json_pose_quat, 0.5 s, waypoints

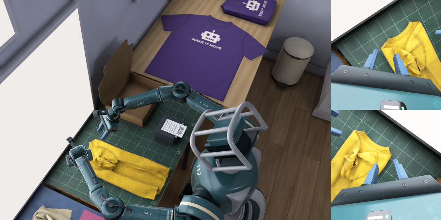R 662 -54 74, 31 36 -88, 78 -62 2, 43. L 663 127 78, 28 -25 -93, -67 -74 0, 45. Base. Camera 12 729 1579, 23 -56 -79, -89 -45 6
{"right": {"position": [0.662, -0.054, 0.074], "rotation": [0.095, -0.872, -0.425, -0.223], "gripper": 0.043}, "left": {"position": [0.663, 0.127, 0.078], "rotation": [0.068, 0.915, -0.355, 0.180], "gripper": 0.045}, "base": [0.000, 0.000, 0.000]}

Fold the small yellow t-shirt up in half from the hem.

{"right": {"position": [0.687, -0.039, 0.043], "rotation": [0.098, -0.885, -0.389, -0.235], "gripper": 0.044}, "left": {"position": [0.675, 0.122, 0.044], "rotation": [0.067, 0.915, -0.355, 0.181]}}
